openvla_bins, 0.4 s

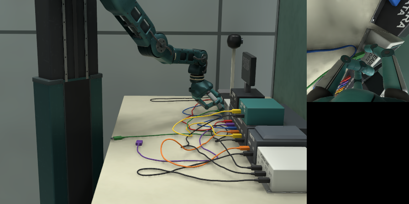R 271 38 1829, 62 78 9, 76 -58 -29, 38, tips 0 30 107, 24 14 153, -22 13 153. Base. Camera 480, 1 -97 -23

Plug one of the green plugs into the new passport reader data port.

122 128 127 123 98 119 54 128 128 128 121 124 127 128 128 128 128 128 128
